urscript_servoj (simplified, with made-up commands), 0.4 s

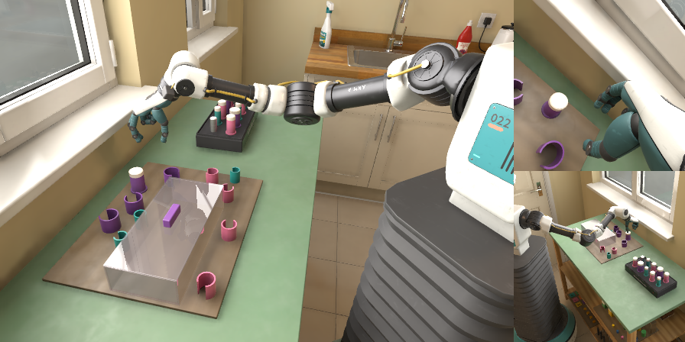R joints 28 57 72 41 -70 15, 486 -664 145, 0 0 -100, 86 -51 0, 52, tips 15 13 125, 24 80 125, 6 81 125, -10 40 66, -21 39 59. Torso joints 378. Base. Camera 653 225 616, -42 -72 -55, -88 47 5
servoj([0.4849, 0.9907, 1.2505, 0.7224, -1.2161, 0.2650])
rq_move(117)
set_thumb([0.015, 0.013, 0.125])
set_index([0.024, 0.080, 0.125])
set_middle([0.006, 0.081, 0.125])
set_ring([-0.010, 0.040, 0.066])
set_little([-0.021, 0.039, 0.059])
set_torso([0.378])
set_base([0.000, 0.000, 0.0000])

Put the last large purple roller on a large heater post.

servoj([0.4817, 0.9950, 1.2493, 0.7289, -1.2121, 0.2649])
set_base([0.011, 0.003, 0.0214])
